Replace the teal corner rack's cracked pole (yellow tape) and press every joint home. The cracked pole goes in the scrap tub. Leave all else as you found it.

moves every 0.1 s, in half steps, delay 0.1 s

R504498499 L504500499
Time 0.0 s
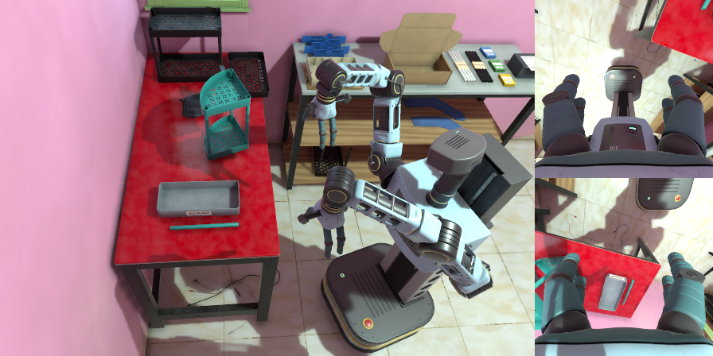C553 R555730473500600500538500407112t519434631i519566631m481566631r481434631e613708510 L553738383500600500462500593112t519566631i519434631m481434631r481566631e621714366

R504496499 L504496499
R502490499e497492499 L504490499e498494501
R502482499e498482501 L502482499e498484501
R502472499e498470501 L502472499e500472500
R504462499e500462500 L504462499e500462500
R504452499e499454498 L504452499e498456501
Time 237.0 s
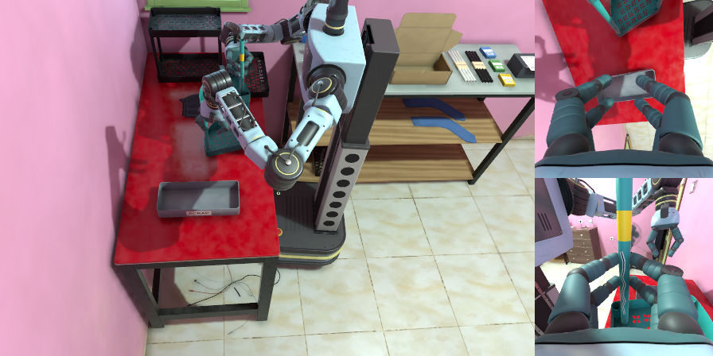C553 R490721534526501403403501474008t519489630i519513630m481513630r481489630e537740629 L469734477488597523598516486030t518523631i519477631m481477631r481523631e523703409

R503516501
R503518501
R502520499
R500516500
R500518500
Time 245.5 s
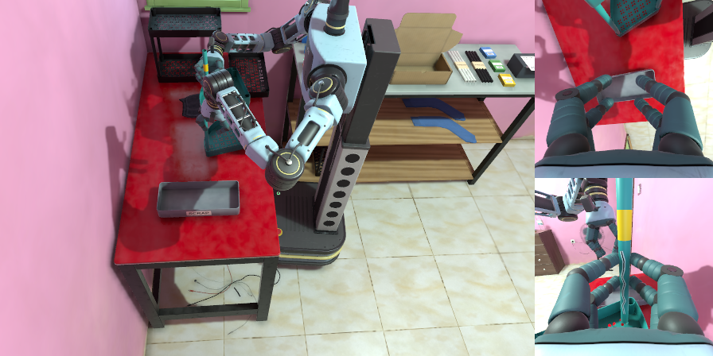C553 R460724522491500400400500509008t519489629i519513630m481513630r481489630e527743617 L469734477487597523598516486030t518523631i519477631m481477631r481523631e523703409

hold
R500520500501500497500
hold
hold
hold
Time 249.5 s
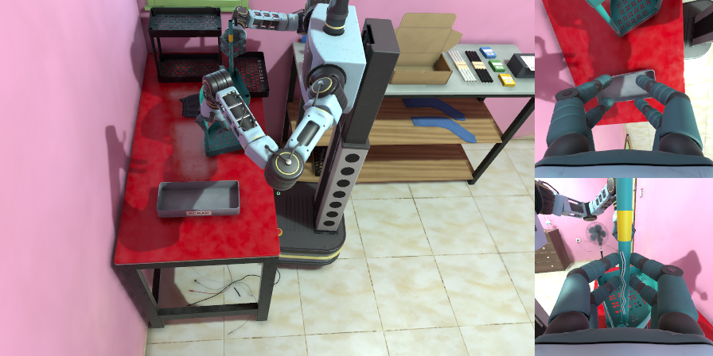C553 R479722564491501400400500509008t519489629i519513630m481513630r481489630e556735639 L469734477488597523598516486030t518523631i519477631m481477631r481523631e523703409

hold
hold
hold
hold
R502506499
R502510499
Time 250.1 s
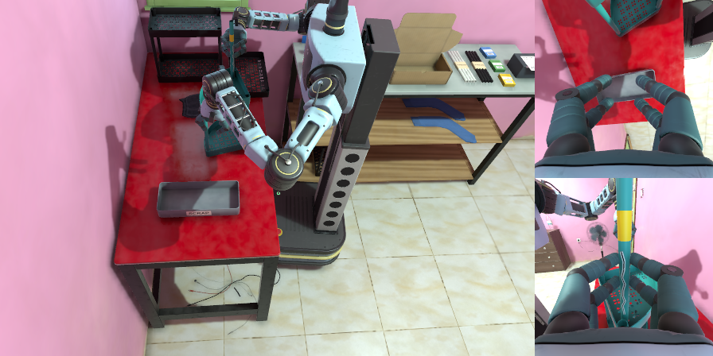C553 R479723565491501400400501509008t519489629i519513630m481513630r481489630e558735639 L469734477488597523598516486030t518523631i519477631m481477631r481523631e523703409

R502516499
R502516499
R503518501
R503522501
R500520500
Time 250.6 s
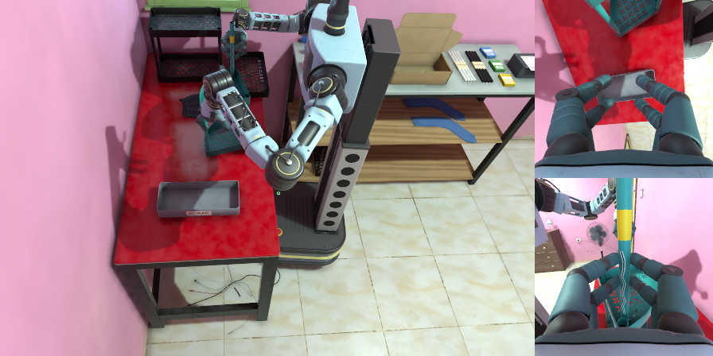C553 R480724565491500400400500509008t519489629i519513630m481513630r481489630e558736638 L469734477487597523598516486030t518523631i519477631m481477631r481523631e523703409

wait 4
R500516500
hold
R499518503
hold
hold
R500518500
hold
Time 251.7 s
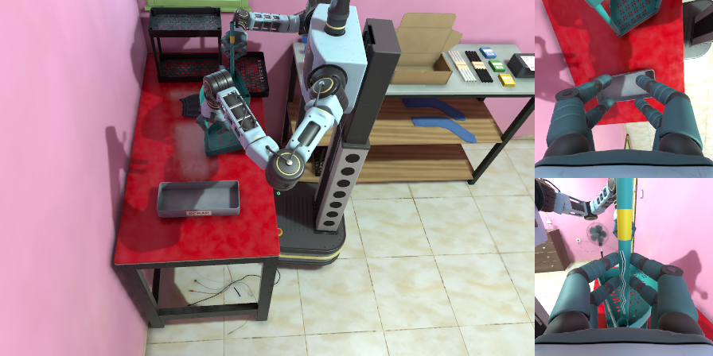C553 R480724565491500400400500509008t520489629i519513630m481513630r481489630e558736638 L469734477487597523598516486030t518523631i519477631m481477631r481523631e523703409

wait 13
R498506501
R498512501
R501508502
R503502501
R503484501
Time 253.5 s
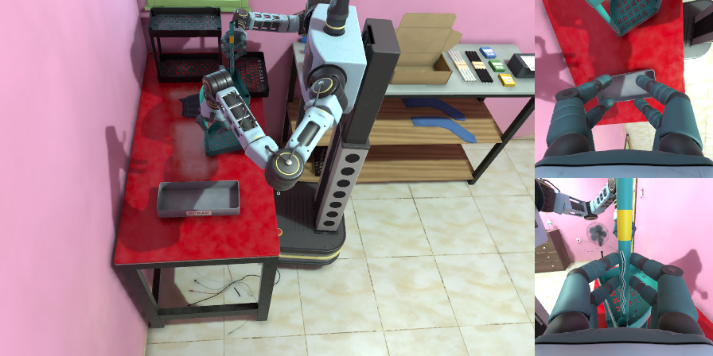C553 R479724565491500400400500509008t519489629i519513630m481513630r481489630e558736638 L469734477488597523598516486030t518523631i519477631m481477631r481523631e523703409

R502466499
R502440499
R502424499503498501500
R499420498505496502500
R493428498508494505500
